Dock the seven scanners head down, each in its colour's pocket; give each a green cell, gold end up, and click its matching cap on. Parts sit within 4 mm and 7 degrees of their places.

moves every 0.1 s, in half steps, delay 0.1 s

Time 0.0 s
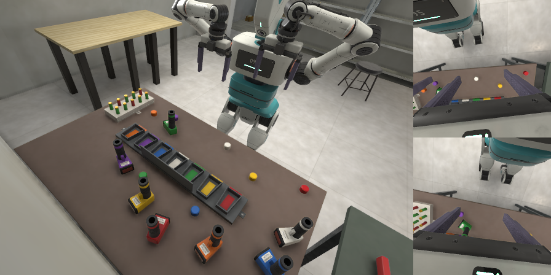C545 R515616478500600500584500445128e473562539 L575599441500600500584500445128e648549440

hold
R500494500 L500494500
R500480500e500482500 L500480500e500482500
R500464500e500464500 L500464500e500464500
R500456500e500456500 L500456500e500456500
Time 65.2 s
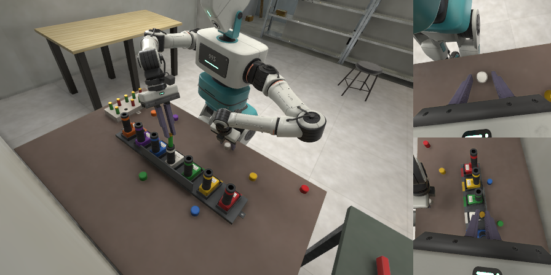C545 R477632383526590466421500438017e448583479 L542679421525591534580500440051e593598372

R500506500
hold
hold
hold
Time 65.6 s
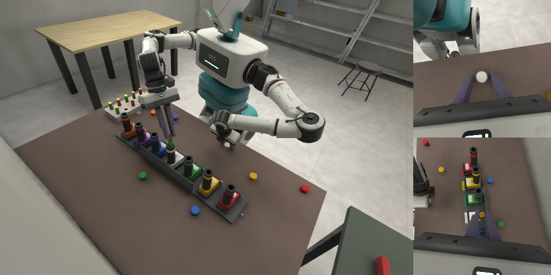C545 R477633383526591466421500438016e448584479 L542681421525591534580500440051e592599372

hold
R500528500
R500556500
R500554500
R500534500
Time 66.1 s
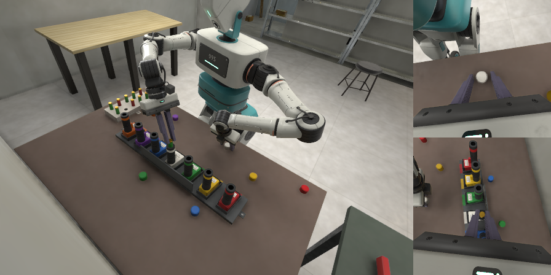C545 R477642383526591467421500438016e447588479 L542681421525591534580500440051e592599372

R500516500
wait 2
R500500500500500500520 L500500500500500500460
L500500500500500500460
L500500500500500500460
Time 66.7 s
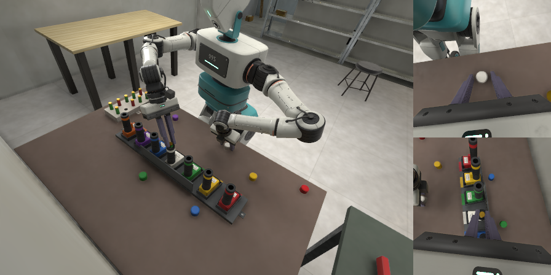C545 R477644383526591466421500438016e446589479 L542681421525591534580500440051e592599372

hold
L500500500500500500466
hold
R500486500 L500488500
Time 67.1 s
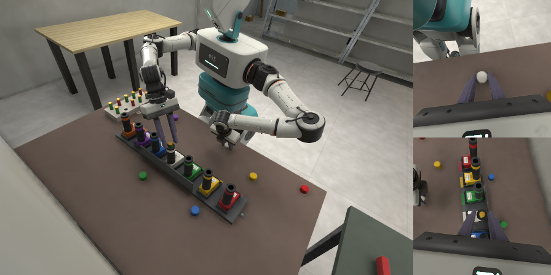C545 R477644383526591466421500438036e446589479 L542681421525591534580501440033e592599372

R500462500 L500468500498500499500e501484498
R482454518502494501500 L491458496498498499500
R450468552505482504500 L477464489500494500500
R426484575506474505500 L460468478501492498500
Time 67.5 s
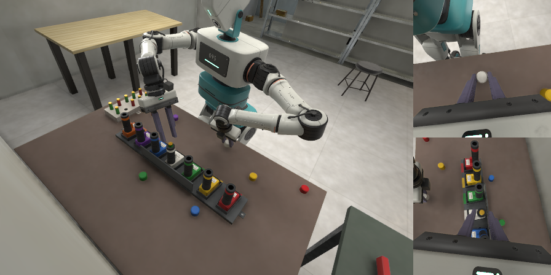C545 R474636386526591468423500436036e446585480 L541674421525591533581500441033e592596372

R420488581506472505500 L446460469501488498500
R420494581506470505500 L439454466500486500500
R420498581506470505500 L435454464499484502500
R420500583506472505500 L435454464500484500500e462476495
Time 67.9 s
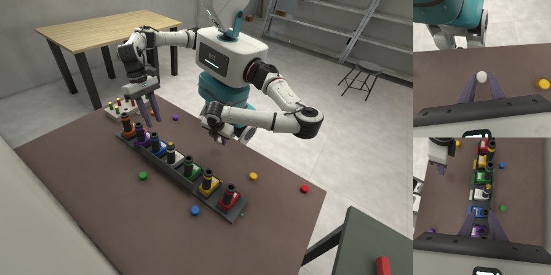C545 R454634406528594479441500419036e433585494 L527664413521591536587500450033e585593370

R420502583505472507500 L435452464500486500500
R419502580505472507500e473492547 L435452464500486500500
R419500580505472507500 L435452464500484500500
R419504580505472509500 L435454464499484502500
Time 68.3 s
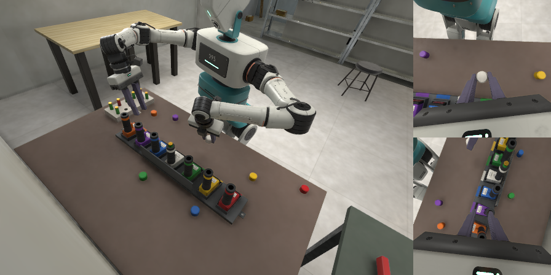C545 R436634424527595488460500409036e426584505 L513653405517590539592500461033e575588370

R419514580505470509500 L437454465499486502500
R422526578505470509500 L437454465500486500500
R425540572503472508500 L435452464500486500500e450474507
R428552570503472508500 L433454463497484501500
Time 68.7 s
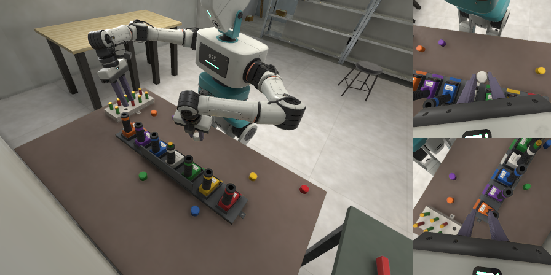C545 R421638439523597494478500402036e422585513 L500644398513590541595500470033e568585370

R428558570503470508500 L433456463497484501500
R429560568503470508500 L432468460500484500500
R430560566500472509500 L429484459500484500500
R437556561500474509500 L435498464499486502500
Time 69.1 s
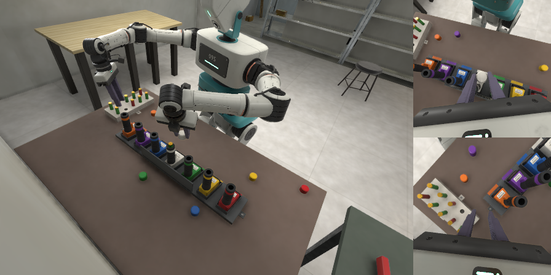C545 R403653456518598500503500400036e418592525 L483636388508590542599500483033e552581373

R447546550499478506500 L451506472497490501500
R464530533500486504500 L471508482497494501500
R484514514 L488506492
hold
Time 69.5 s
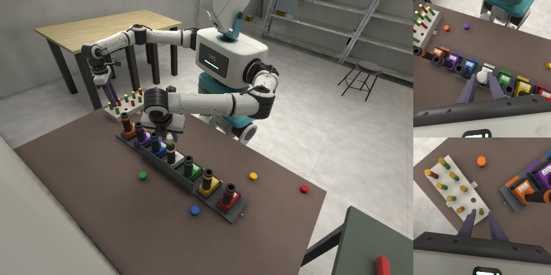C545 R395660463514599502514500401036e417595530 L476637384505591541599500488033e545582375

hold
hold
hold
R501518498 L500508500502500501500
R501534498 L502518501
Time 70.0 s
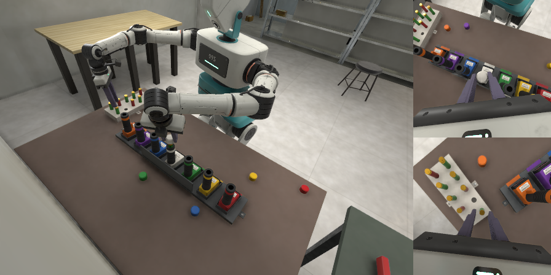C545 R395660463514599502514500401036e417595530 L476637384505591541599500488033e545582375

R501534498 L502524501
R501524498 L500524500
R500514500 L500524500e501504498
L500524500e503502499
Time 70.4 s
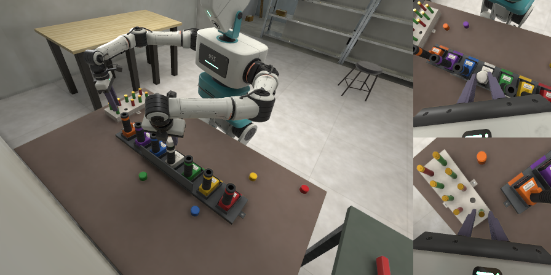C545 R396667463514599502514500401036e417598530 L476642384505591542599500488033e546584374

L500528500
L500540500
L502540501
L500530500
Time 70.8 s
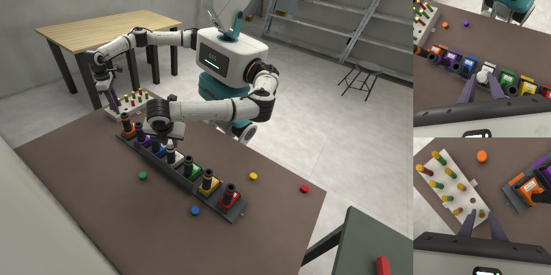C545 R396667463514599502514500401036e417598530 L476644384504590542599501488034e546584374

L501498498
L501472498
L500466500
L501478503
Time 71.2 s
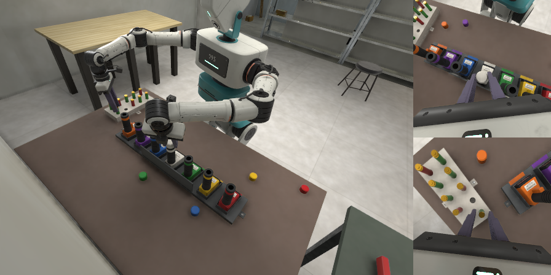C545 R395667463514599502514500401036e417599530 L476643384505591542599500488033e546584374

hold
hold
hold
L500514500
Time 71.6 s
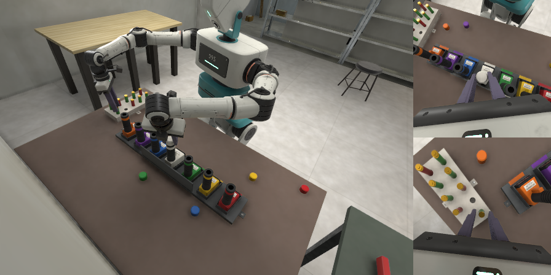C545 R395667463514599502514500401036e417598530 L476640384505591542599500488033e546583374

L500530500
R500500500 L500524500
L500508500
L500500500
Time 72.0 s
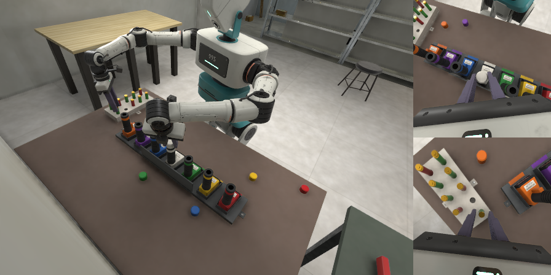C545 R395667463514599502514500401036e417598530 L476644384505591542599500488033e546585374

hold
R500500500500498500464 L500502500500500500517
hold
hold
hold
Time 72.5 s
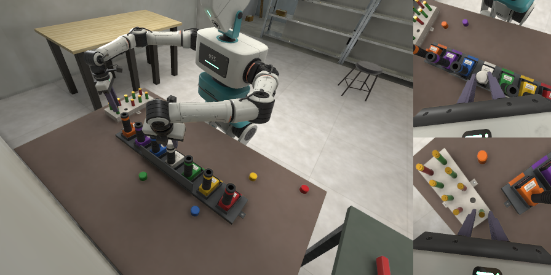C545 R395667463514599502515500401036e417598530 L476644384505591542599500488033e546585374

hold
hold
R500494500 L500494500
R500466500 L500470500
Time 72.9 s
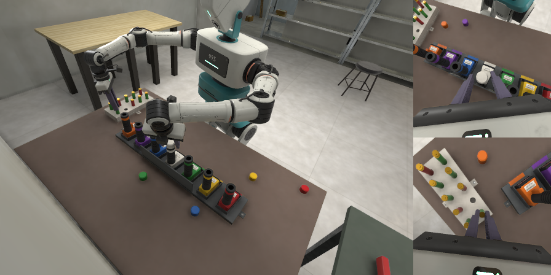C545 R395667463514599502515500401017e417598530 L476645384505591542599500488050e546585374

R504434495500504500500 L500448496
R522418477500514500500 L499460479498498499500
R543416457500524500500 L495488460496496500500
R551416445502530501500e510452465 L493502437493494501500
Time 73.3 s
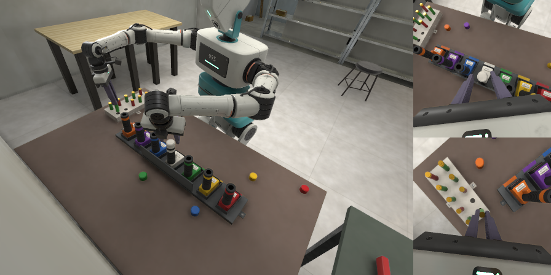C545 R399653460514599501507500400017e418591527 L476637381505591541599500489050e544582375

R554416444500532500500 L492504420491492500500
R553416446498532499500 L499506415488490501500
R554420444499530497500 L511512418488490501500
R558428439501532498500 L529526427488492501500
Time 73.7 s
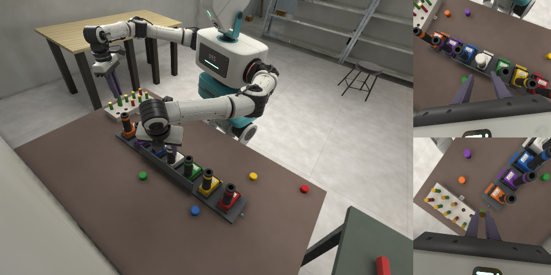C545 R409637449513599498486500401017e420584521 L475638366502593536600500494050e540582377

R564440433500534500500 L541540438489492499500
R569462427500532500500 L547550449489490499500e550508480
R573482422500532500500 L545556457489490499500
R575494419499532502500 L546558460489492499500
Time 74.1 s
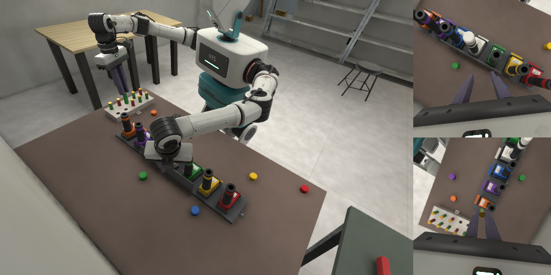C545 R423624435513599496463501407017e426577509 L483645353500596529600500501050e546584374

R578500418497532501500 L546560460491492500500
R577502420498532499500 L549560459491492500500
R577504420498532499500 L549560459489492499500
R575514419498532499500 L546558460489492499500
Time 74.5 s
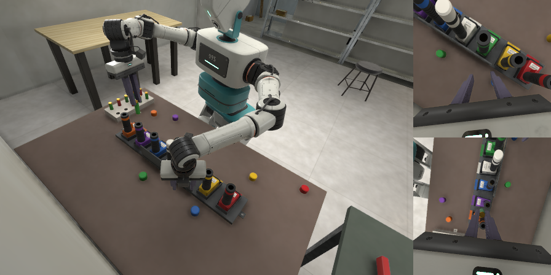C545 R442623415511599492439501421017e438575491 L495660343499598521600500508050e559590370

R573522424500530500500 L545556462491492500500
R559528438500526500500 L535544468494494499500
R543526452497520501500 L526530479496496500500
R523514476497510501500 L512514490
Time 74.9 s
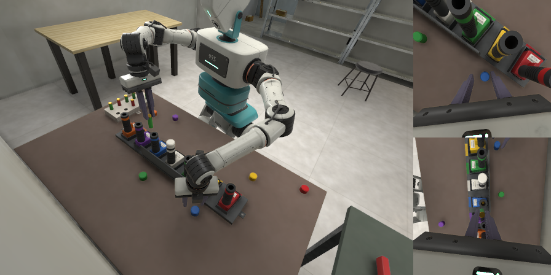C545 R456628399509599490423501436017e451577479 L504671335498599515599500513050e565593369

R508504493 L504504497498498499500
hold
hold
R496506498500502500500 L499522502500502500500
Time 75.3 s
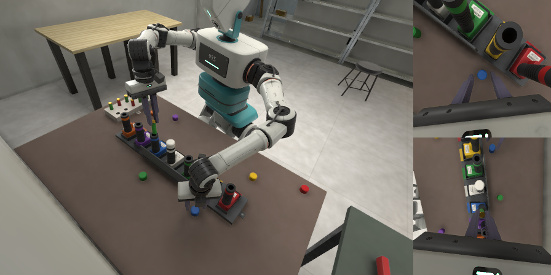C545 R458629397508599489422500438017e451577479 L505672334498599514599500514050e566593369

R495512497499502502500 L499544502
R496518498 L500544500
R497520501 L498530499
R499514502 L500514500
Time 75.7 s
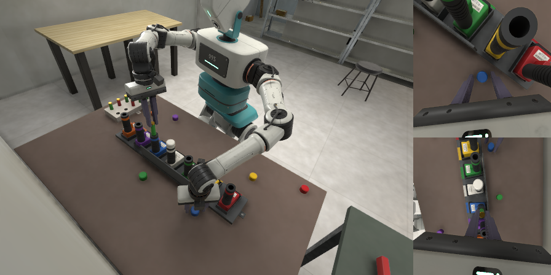C545 R458632397507599489421499439017e450578479 L505679334498599514599500514050e564596369

hold
hold
hold
R500528500
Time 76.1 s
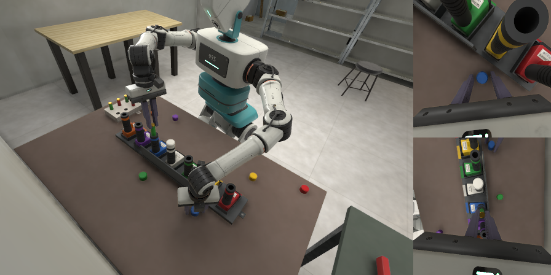C545 R457634397507599489421499438017e450579479 L505681334498599514599500514050e564597369

R502556501
R500554500
R500534500
R502516501
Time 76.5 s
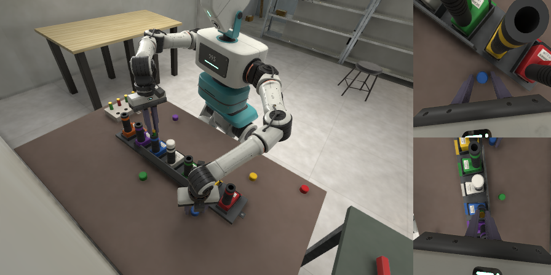C545 R458644397508599489421499438017e447584480 L504681334498599514599500514050e564597369

R500504500
hold
hold
R500502500500500500520 L500500500500500500460
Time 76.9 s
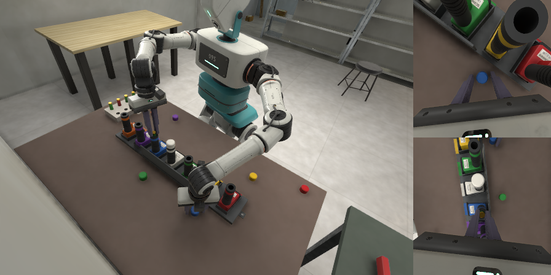C545 R458644397508599489421499438017e447584480 L505681334498599514599500514050e564597369

L500500500500500500460
L500500500500500500460
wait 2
L498500499500500500467
R501494498 L500496500
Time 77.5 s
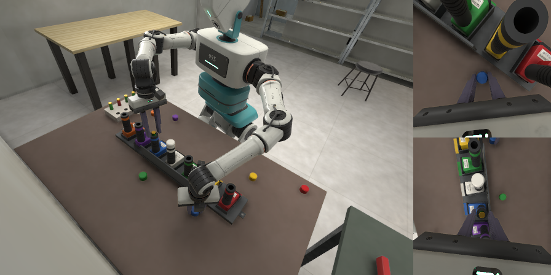C545 R458645397508599489421499438037e447584480 L505681334498599514599500514032e564597369

R501474498501500498500 L500480500
R498456504503502499500 L497460501
R480466523503510499500 L488456512498496499500e498476499
R457488543502520501500 L473458523499492497500e492474503
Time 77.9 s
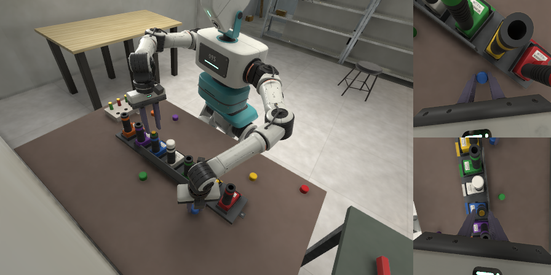C545 R457638398508599490420500440037e449582479 L504675335498599514599500514032e565595369

R434500562502530501500 L454450535501490498500e482474505
R427500573504536502500 L445438544502488501500e476470504
R421500580506538501500 L441432547500486500500
R421500580506538501500e452490570 L441432547500484500500
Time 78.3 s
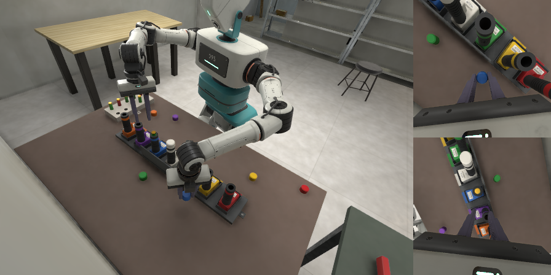C545 R441638414504599490407500463037e433579495 L492661344497599513597500524032e560587370

R421500580504536500500e457488575 L441434547502484501500
R421500580504536500500 L441432547502486501500
R423500580504538500500 L441432547500486500500
R424502579506538501500 L441434547500486500500
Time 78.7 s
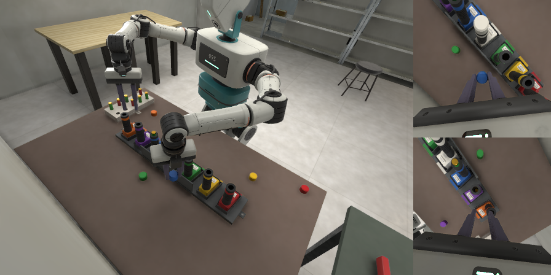C545 R423638432501600492400501491037e425578512 L479647354496599513594500535032e552581373

R422506578506538501500 L441434547500484500500
R425514577504536500500 L442438550500484500500
R428528574504536500500 L449452564500484500500
R430542571504538500500 L457468579499484502500
